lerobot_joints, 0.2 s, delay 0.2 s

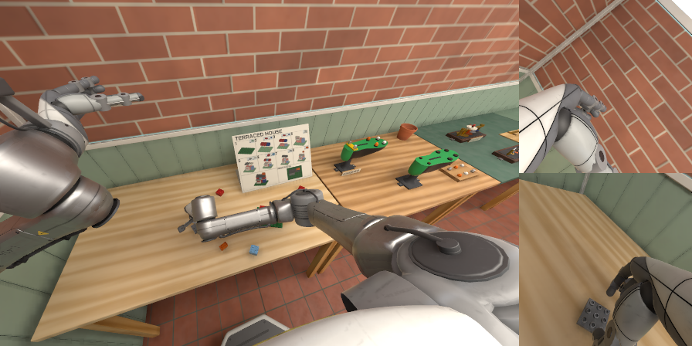R joints 47 18 -76 92 16 -65 71, 598 87 38, -3 6 -100, 94 34 -1, 35, tips 14 16 126, 16 86 127, 7 47 80, -11 44 71. L joints 52 48 -41 144 -4 -89 157, 589 116 599, 70 -71 2, -71 -70 -1, 104, tips 9 10 133, 25 -112 135, 6 -113 135, -11 -113 131. Torso joints 820. Camera 133 -28 723, 67 -26 -69, -36 -93 0
{"right_j1.pos": 47.0, "right_j2.pos": 18.4, "right_j3.pos": -75.6, "right_j4.pos": 91.6, "right_j5.pos": 16.1, "right_j6.pos": -64.7, "right_j7.pos": 71.0, "right_grip.pos": 33, "right_thumb_x.pos": 13.6, "right_thumb_y.pos": 15.8, "right_thumb_z.pos": 125.9, "right_index_x.pos": 16.2, "right_index_y.pos": 86.4, "right_index_z.pos": 127.5, "right_middle_x.pos": 6.9, "right_middle_y.pos": 46.7, "right_middle_z.pos": 79.7, "right_ring_x.pos": -10.8, "right_ring_y.pos": 43.7, "right_ring_z.pos": 71.3, "left_j1.pos": 52.3, "left_j2.pos": 47.9, "left_j3.pos": -41.4, "left_j4.pos": 143.8, "left_j5.pos": -3.8, "left_j6.pos": -88.6, "left_j7.pos": 156.5, "left_grip.pos": 100, "left_thumb_x.pos": 8.8, "left_thumb_y.pos": 9.9, "left_thumb_z.pos": 133.1, "left_index_x.pos": 24.9, "left_index_y.pos": -112.5, "left_index_z.pos": 134.8, "left_middle_x.pos": 6.5, "left_middle_y.pos": -112.5, "left_middle_z.pos": 135.3, "left_ring_x.pos": -11.4, "left_ring_y.pos": -113.2, "left_ring_z.pos": 131.3, "t1.pos": 820.2}

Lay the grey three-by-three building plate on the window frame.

{"right_j1.pos": 45.8, "right_j2.pos": 17.4, "right_j3.pos": -76.1, "right_j4.pos": 89.1, "right_j5.pos": 14.2, "right_j6.pos": -63.0, "right_j7.pos": 71.4, "right_grip.pos": 33, "right_thumb_x.pos": 13.6, "right_thumb_y.pos": 16.1, "right_thumb_z.pos": 126.6, "right_index_x.pos": 16.5, "right_index_y.pos": 85.7, "right_index_z.pos": 127.4, "right_middle_x.pos": 6.9, "right_middle_y.pos": 46.7, "right_middle_z.pos": 79.4, "right_ring_x.pos": -10.8, "right_ring_y.pos": 43.8, "right_ring_z.pos": 70.8, "left_j1.pos": 52.2, "left_j2.pos": 47.9, "left_j3.pos": -41.4, "left_j4.pos": 143.8, "left_j5.pos": -3.8, "left_j6.pos": -88.5, "left_j7.pos": 156.5, "left_grip.pos": 100, "left_thumb_x.pos": 8.8, "left_thumb_y.pos": 9.9, "left_thumb_z.pos": 133.1, "left_index_x.pos": 24.9, "left_index_y.pos": -112.5, "left_index_z.pos": 134.8, "left_middle_x.pos": 6.5, "left_middle_y.pos": -112.5, "left_middle_z.pos": 135.3, "left_ring_x.pos": -11.4, "left_ring_y.pos": -113.2, "left_ring_z.pos": 131.3, "t1.pos": 820.3}
